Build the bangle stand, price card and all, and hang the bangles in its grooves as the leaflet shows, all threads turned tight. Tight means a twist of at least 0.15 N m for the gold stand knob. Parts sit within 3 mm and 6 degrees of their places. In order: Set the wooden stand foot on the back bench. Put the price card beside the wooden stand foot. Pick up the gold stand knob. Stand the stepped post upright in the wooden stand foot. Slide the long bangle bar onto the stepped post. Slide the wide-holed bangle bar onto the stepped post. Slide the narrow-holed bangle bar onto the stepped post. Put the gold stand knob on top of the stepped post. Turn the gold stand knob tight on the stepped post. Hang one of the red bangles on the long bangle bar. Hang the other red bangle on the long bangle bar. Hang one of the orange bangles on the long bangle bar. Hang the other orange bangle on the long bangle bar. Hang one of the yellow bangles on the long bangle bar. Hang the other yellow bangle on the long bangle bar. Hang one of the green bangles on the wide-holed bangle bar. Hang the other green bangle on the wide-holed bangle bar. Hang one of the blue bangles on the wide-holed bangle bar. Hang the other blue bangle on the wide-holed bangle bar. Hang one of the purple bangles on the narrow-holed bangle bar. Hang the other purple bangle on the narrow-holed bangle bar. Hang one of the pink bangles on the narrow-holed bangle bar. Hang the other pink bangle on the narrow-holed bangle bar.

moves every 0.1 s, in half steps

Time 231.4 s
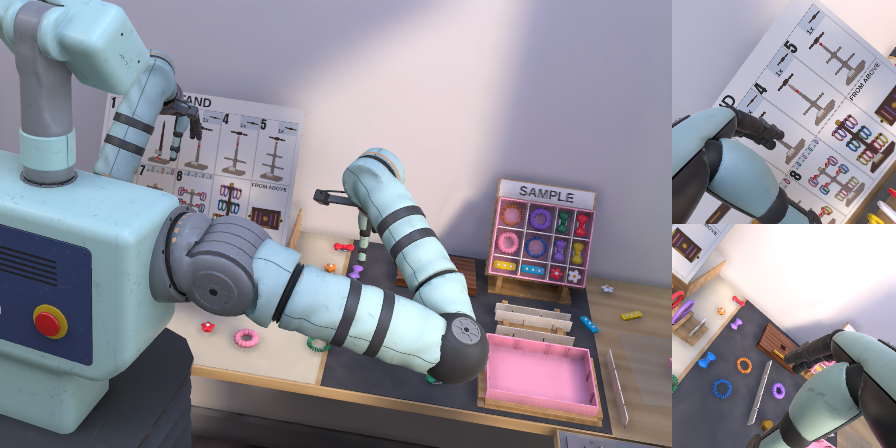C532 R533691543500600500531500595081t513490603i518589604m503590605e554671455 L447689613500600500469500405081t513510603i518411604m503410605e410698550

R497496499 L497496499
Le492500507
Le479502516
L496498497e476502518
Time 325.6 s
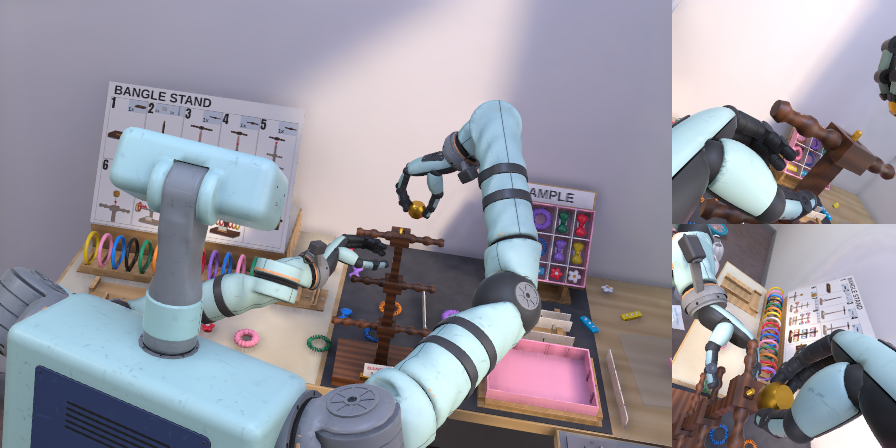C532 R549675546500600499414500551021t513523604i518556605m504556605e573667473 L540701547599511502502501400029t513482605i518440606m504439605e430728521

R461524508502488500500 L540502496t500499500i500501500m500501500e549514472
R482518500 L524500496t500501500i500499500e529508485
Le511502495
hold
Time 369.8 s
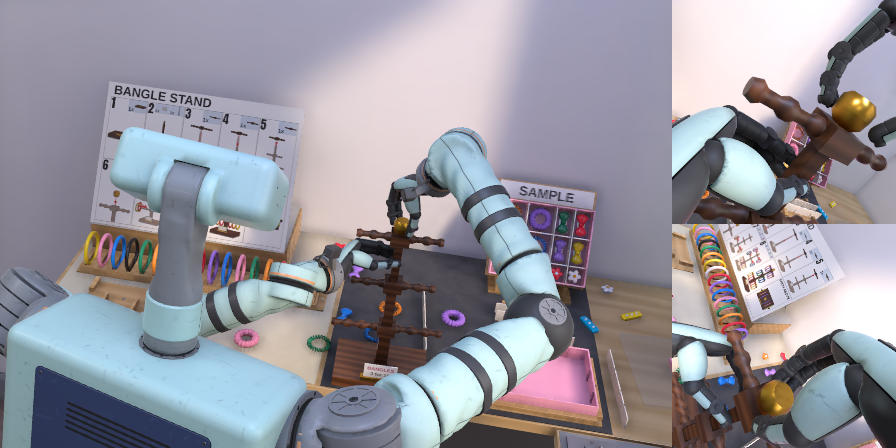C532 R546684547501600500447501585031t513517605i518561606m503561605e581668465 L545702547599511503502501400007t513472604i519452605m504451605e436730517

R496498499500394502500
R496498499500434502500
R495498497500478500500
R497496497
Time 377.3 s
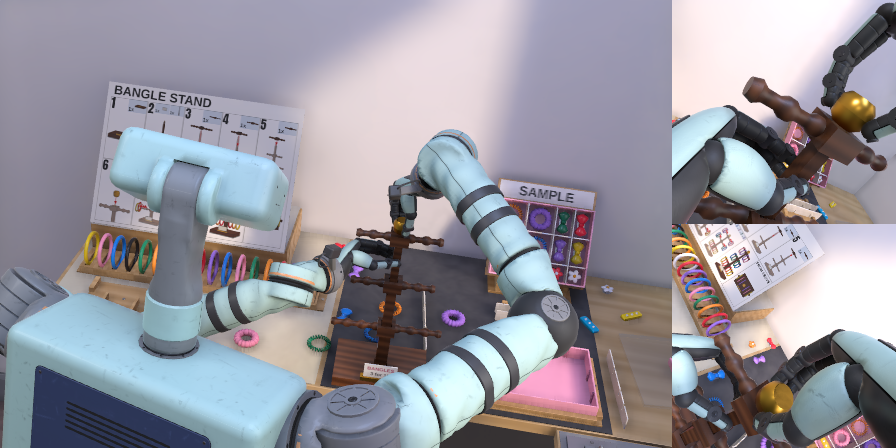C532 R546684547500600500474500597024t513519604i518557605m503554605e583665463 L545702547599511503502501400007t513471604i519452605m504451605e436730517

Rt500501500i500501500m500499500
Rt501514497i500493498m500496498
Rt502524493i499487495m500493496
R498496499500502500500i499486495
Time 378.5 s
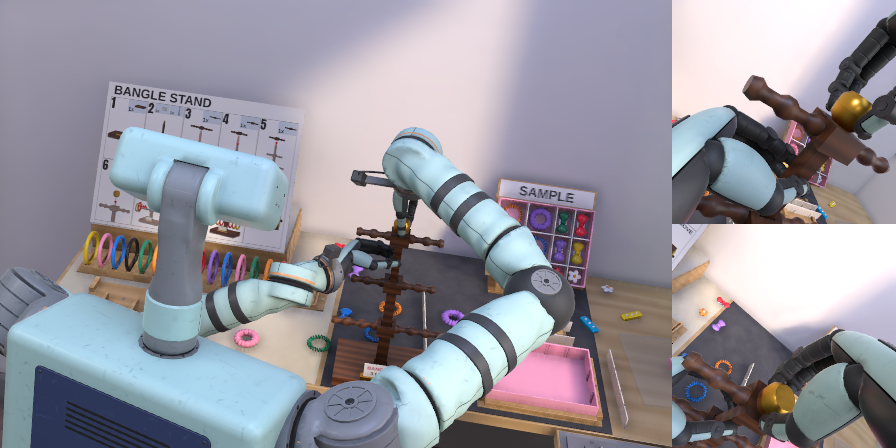C532 R546684547499600500532500595019t509522604i519553605m504553605e580657464 L545702547599511502502501400007t513471604i519452605m504451605e436730517

R498498499500544498500t510532486i498482492m500488495
R498498499500542498500t510533484i498481491
R498496499500526500500t511533485
Rt512533485 Li497527484m500514493
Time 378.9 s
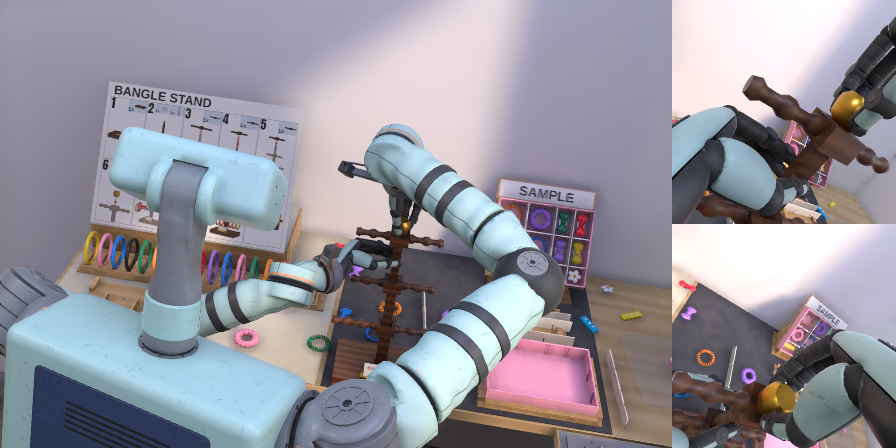C532 R546684547500600500554500584018t508523604i518553604m504553605e576652466 L545702547599510502502501400007t513471604i519452605m504451605e436730517

hold
hold
Rt510526490i499485494m500491496
Rt503509498i500495499m500497499
Rt500499500i500501500m500501500
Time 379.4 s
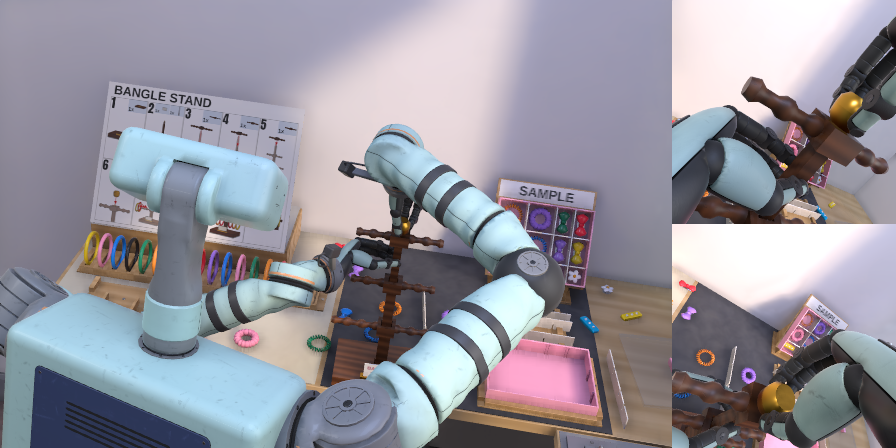C532 R546684547500600500553500584019t509522604i518553604m504553605e576652466 L545701547599510502502501400007t513471604i518452605m500451605e436730517

Rt500499500m500501500
Rt500499500i499502500m500502500
Rt501499500i500502500m500502500 Li498527483m504515492
Rt501495500i500506500m500506500
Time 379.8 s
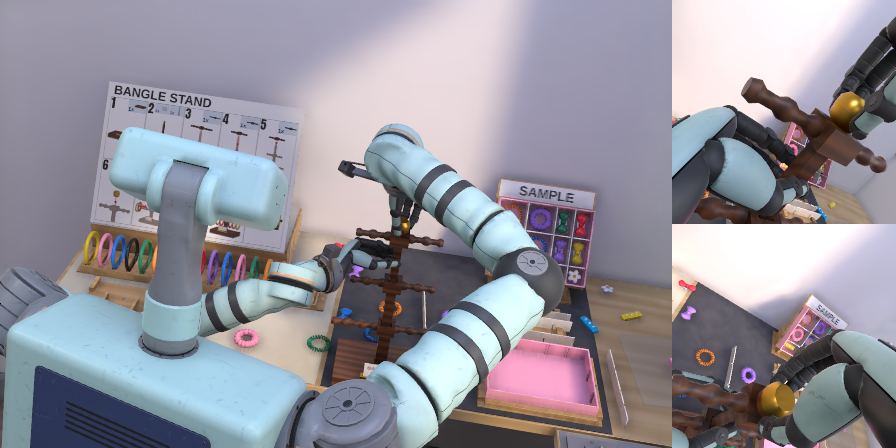C532 R546684547500600500554500584024t508519604i518556605m504555605e576652466 L545701547599510502502501400007t513471604i518452605m501452605e436730517

Rt503495500i500507500m500507500
Rt504496500i500505500
Rt503499500
Rt502501500m499501500
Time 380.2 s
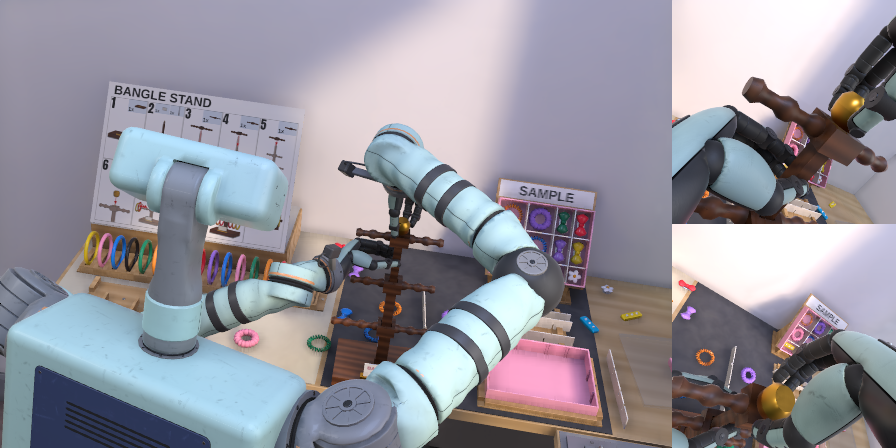C532 R546684547500600500554500584034t512515604i518562605m504562605e576652466 L545701547599511502502501400007t513472604i518452605m503452605e436730517

hold
hold
R497496497500460500500
R497496497500418500500
R501496498500406500500
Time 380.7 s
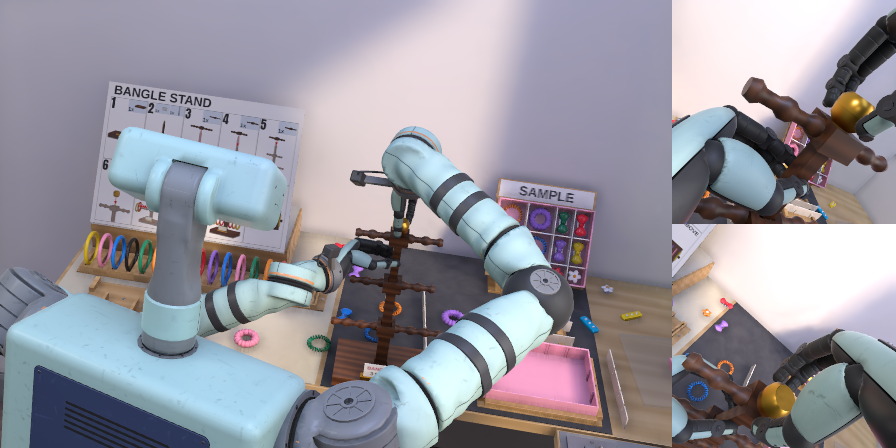C532 R545684547500600499526501597034t512516604i518562605m503562605e580657464 L545701547599510502502501400007t513472604i518452605m503452605e436730517

R501496498500412500500
R500496498502444501500
hold
hold
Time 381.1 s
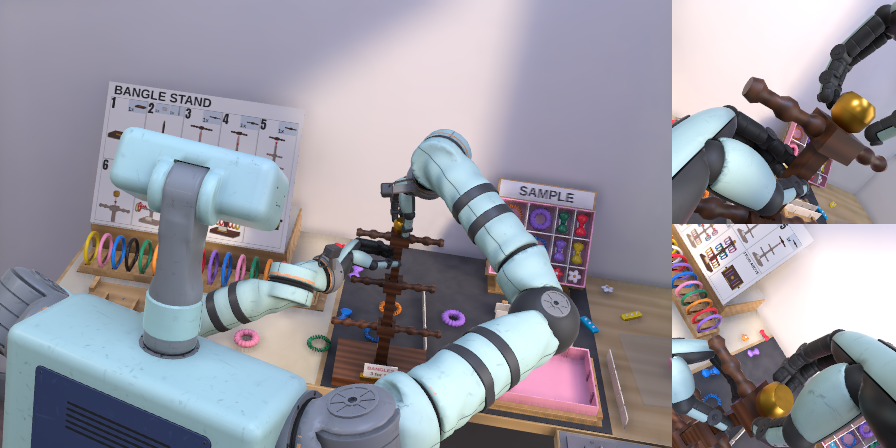C532 R546684547500600500484500599034t512516604i518562605m503562605e583664462 L545701547599511503502501400007t513472604i518452605m503452605e436730517

R498496499500500500500
R500498498
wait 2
R498496499
Rt500504500i500497500m500495500
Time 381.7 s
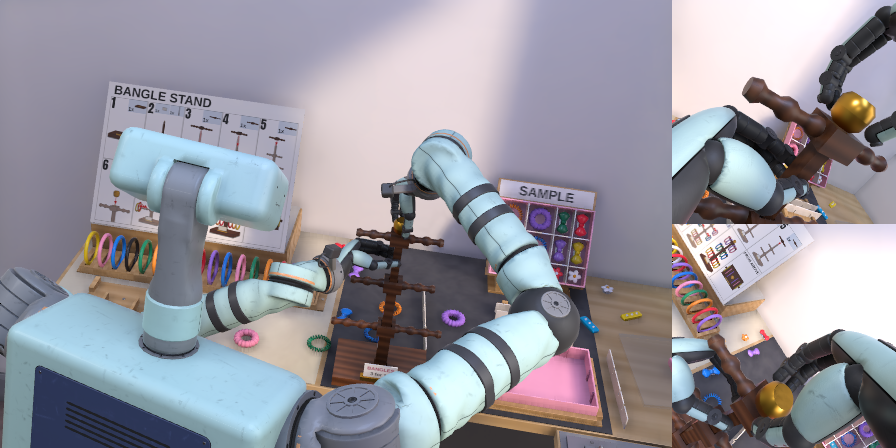C532 R546684547500600500484500599034t512516604i518562605m503562605e583664462 L545701547599511503502501400007t513472604i518452605m503452605e436730517

hold
Rm500495500
Rt500503501i500497501m500495500
Rt500498500m500495500
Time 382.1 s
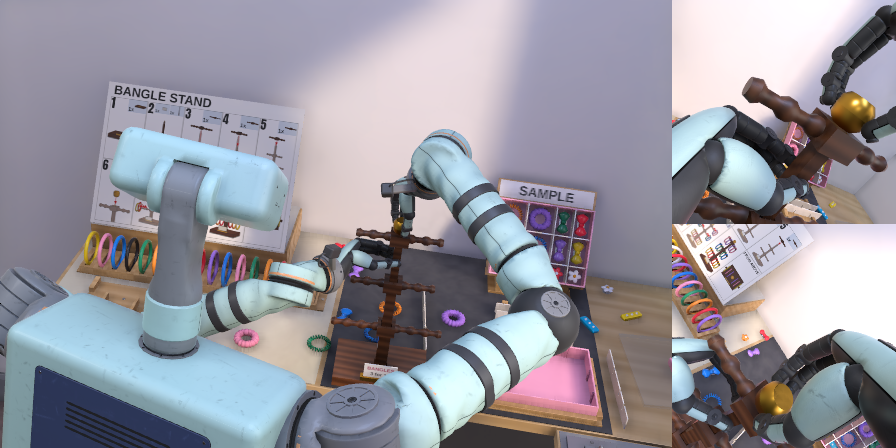C532 R546684547500600500484500599026t513519604i518559605m503556605e583664462 L545701547599511503502501400007t513472604i518452605m503452605e436730517

Rt500498500i500496500m500495500
Ri500494500m500495500
Ri500494500m501500500
Ri500495500m500501500
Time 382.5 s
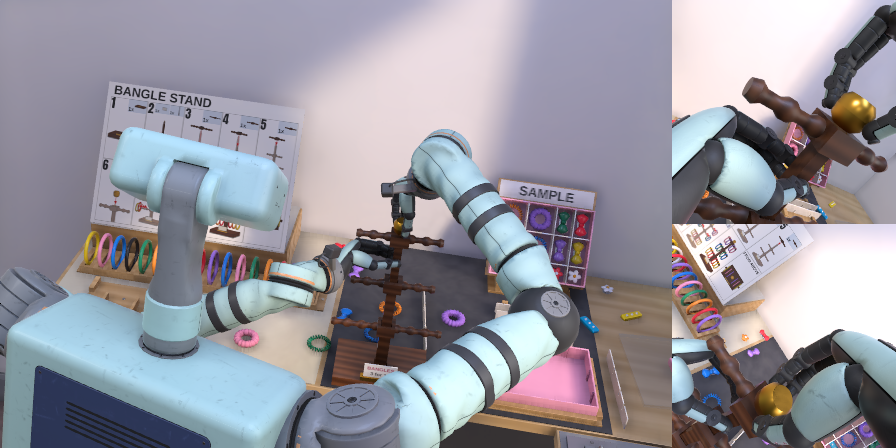C532 R546684547500600500484500599024t512517604i518554606m503552606e583664462 L545701547599511502502501400007t513472604i518453605m503452605e436730517

Rt501514497i499492497m500495498
Rt503527492i499484493m500490496
Rt503529490i499483492m501489495
R498496499500510500500t503525492i499484493m501491496
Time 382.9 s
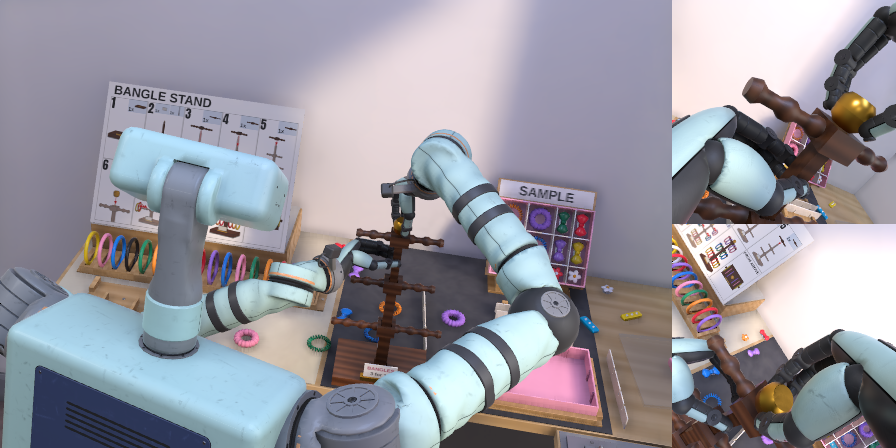C532 R546684547500600500484500599019t512521604i519553605m503551605e583664462 L545701547599511502502501400007t513472604i518453605m503452605e436730517

R498496499500526500500t503525491i498483493m501490496
R498496499500536500500m500490496
R498496499500540500500t504526491
R498498499500542498500t507529489i499481492m500488495
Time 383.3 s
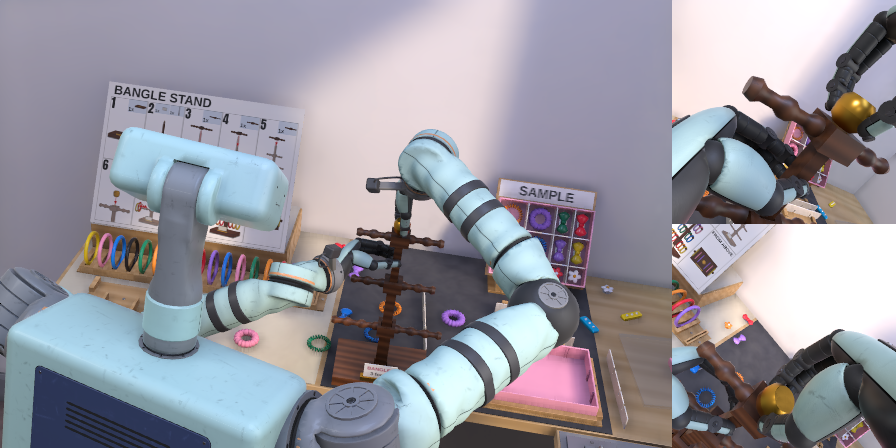C532 R546684547499600500508500600019t508520604i517552605m503552605e582660463 L545701547599511502502501400007t513472604i518453605m503452605e436730517

R498498499500542498500t509533487i499480491m501487494
R498498499500542500500t511535485i500478490m501486494
R498498499500542500500i498479490m501486493
R498498499500532500500
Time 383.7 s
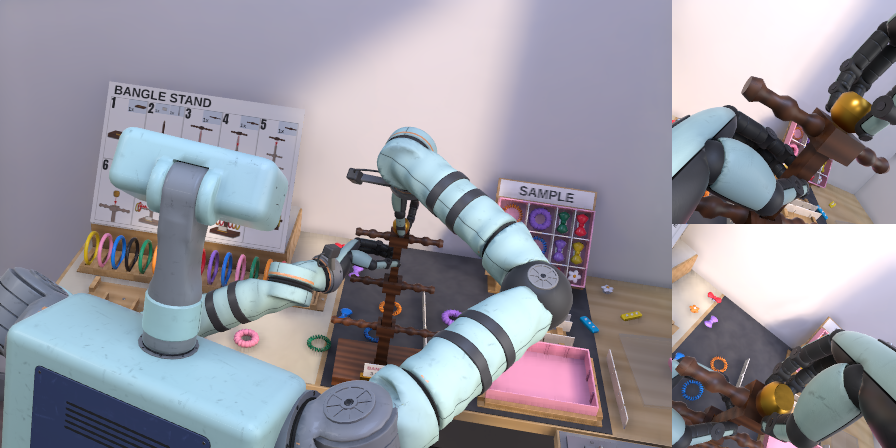C532 R546684547500600500539500592017t506522603i520551605m504551605e578655465 L545701547599511502502501400007t513472604i518453605m503452605e436730517

Rt514534485
hold
hold
Rt509519495i499489496m499493497
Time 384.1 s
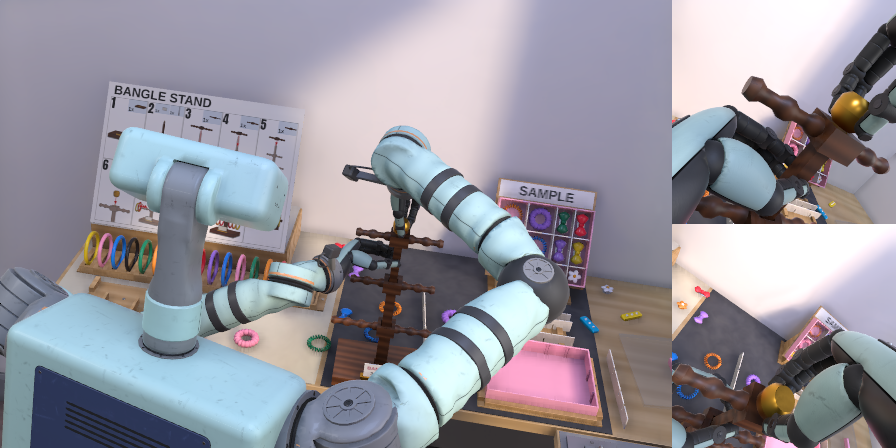C532 R546684547500600500544500590017t505522603i518551605m505551605e578654465 L545701547599511502502501400007t513472604i518453605m503452605e436730517

Rt499500500i500499500m500499500
Rt500499500i500501500m500501500
Rt500499500i500501500m501501500
Rt501499500i500502500m501502500
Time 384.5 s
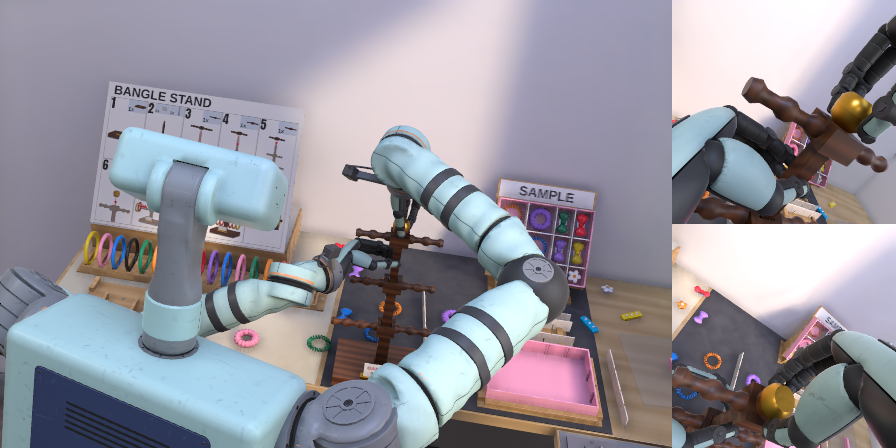C532 R546684547500600500545500590022t504519604i519554605m505553606e578654465 L545701547599511502502501400007t513472604i518453605m503452605e436730517

Rt501498500i500502500m501503500
Rt504493500i499508499m500510499
Rt506495501i499508500m499510500
Rt506498501m499506500
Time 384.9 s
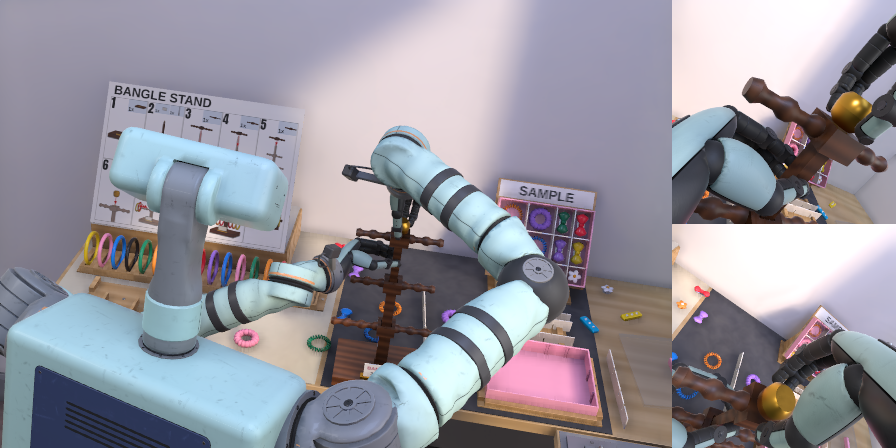C532 R546684547500600500545500589035t509514604i518561605m505562605e578654465 L545701547599511502502501400007t513472604i518453605m503452605e436730517

hold
Rt503502500m499500500
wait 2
R498494499500466500500
R497494497500430500500
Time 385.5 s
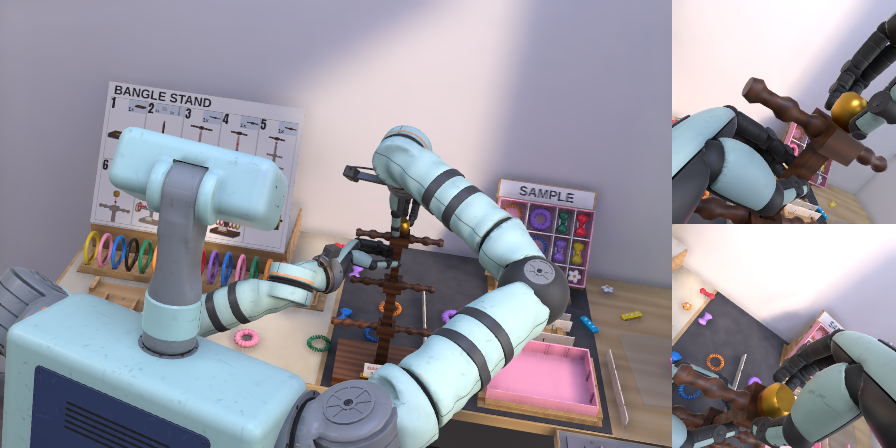C532 R546684547500600500535500594035t512516604i518563605m503563605e579655465 L545701547599511502502501400007t513472604i518453605m503452605e436730517

R501496496500420500500
R501496498500424500500
R500498498502452501500
R498498499502484501500
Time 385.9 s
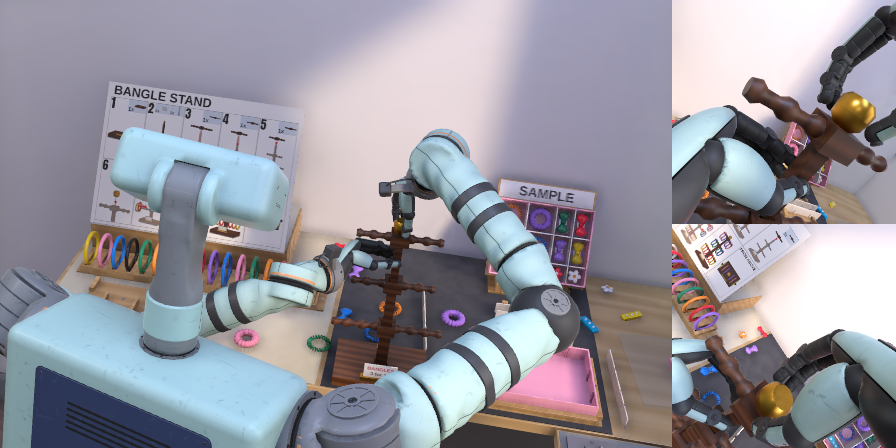C532 R546684547500600500485500599035t512516604i518563605m503563605e583663462 L545701547599511502502501400007t513472604i518453605m503452605e436730517

hold
hold
Rt500502500i500497500m500497500
Rt500505500i500495500m500495500
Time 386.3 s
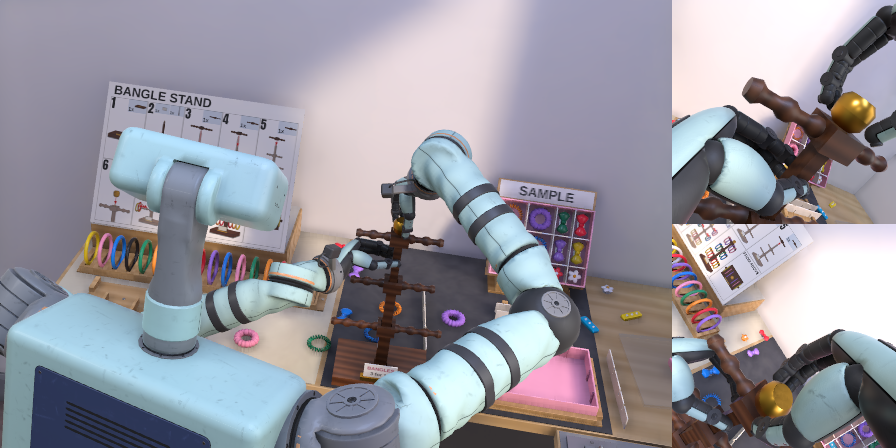C532 R546684547500600500484500599032t512517604i518561605m503561605e583663462 L545701547599511503502501400007t513472604i518453605m503452605e436730517

Rm500495500
Rt500504500i500495500m500495500
Rt500499500i500495500m500495500
Ri500495500m500495500
